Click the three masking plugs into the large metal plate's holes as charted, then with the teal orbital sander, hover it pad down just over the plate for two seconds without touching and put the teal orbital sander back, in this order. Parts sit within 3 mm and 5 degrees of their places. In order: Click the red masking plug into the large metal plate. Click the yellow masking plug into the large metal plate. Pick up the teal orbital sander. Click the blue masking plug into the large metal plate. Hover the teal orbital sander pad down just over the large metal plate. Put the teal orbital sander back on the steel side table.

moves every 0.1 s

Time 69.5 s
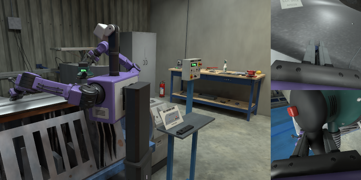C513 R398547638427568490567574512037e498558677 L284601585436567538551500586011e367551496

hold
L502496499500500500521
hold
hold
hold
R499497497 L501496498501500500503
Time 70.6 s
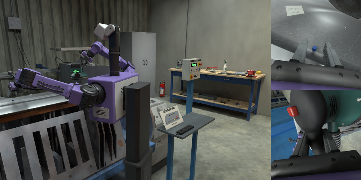C513 R387548631427568490567574511037e483553676 L287591583435566538551500586042e369545490

R442502458 L533476450500500501503
R443501459 L538483444
R444501459 L539487442500500501504
R444501460 L539488442
R443501460 L539489442500501500504
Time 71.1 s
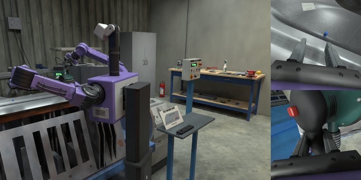C513 R362550615427568490567574511037e459548668 L299581563434565538550500586049e377541466

R443501460500500502500 L539489442
R443501460 L539489442500500500503
R444502460 L539488442500500500500
R447506462 L540488442500500500504
R459521470 L540488442
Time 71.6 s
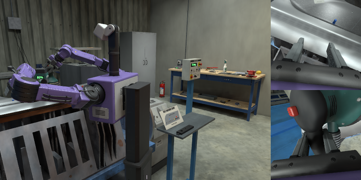C513 R335554598427567490566574511037e439545652 L316576537434564539551500586060e391551442

R474537480e478522484 L538489446
R489540491e489525498 L528492462500500500500
R499532498e496520504 L517496480
R503516501e499511504 L508498494
Re501504503
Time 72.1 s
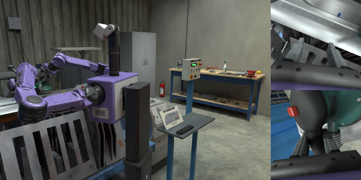C513 R328568593426567491566574512037e433553648 L325574523434564539551500586060e400566432

R503499499
hold
hold
hold
hold
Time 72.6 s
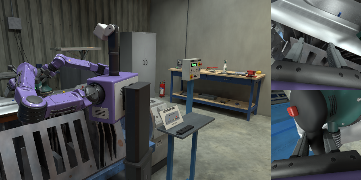C513 R328569593426567490566574512037e433553648 L325574523434564539551500586060e400565432

R504495501
R505494501 L503499500
R506494500 L503498500
hold
L503498500
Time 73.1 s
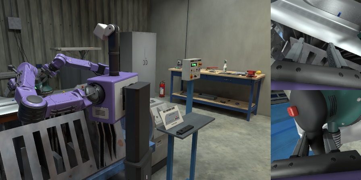C513 R328569593426567490566574512037e433553649 L325574523434564539551500586060e400565432

hold
R503495500
hold
hold
hold
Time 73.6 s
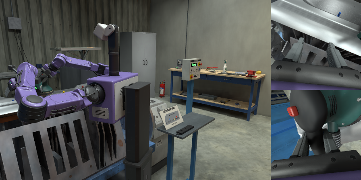C513 R328569593426567490566574512037e433553649 L325574523434564539551500586060e400565432

hold
hold
hold
hold
hold
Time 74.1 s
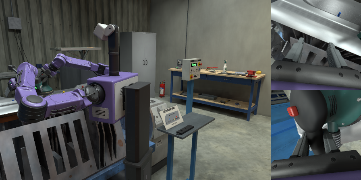C513 R328569593426567490566574512037e433553649 L325574523434564539551500586060e400565432

hold
hold
hold
hold
hold
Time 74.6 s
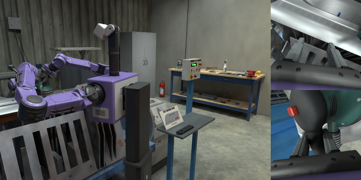C513 R328569593426567490566574512037e433553649 L325574523434564539551500586060e400565432

hold
hold
hold
hold
hold
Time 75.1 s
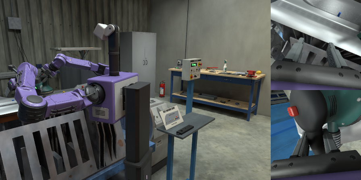C513 R328569593426567490566574512037e433553649 L325574523434564539551500586060e400565432

hold
hold
hold
hold
hold
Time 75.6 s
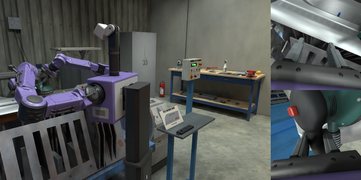C513 R328569593426567490566574512037e433553649 L325574523434564539551500586060e400565432

R504477500
R506460502
R514446508
R525446516499501502500
R538458527499503502500
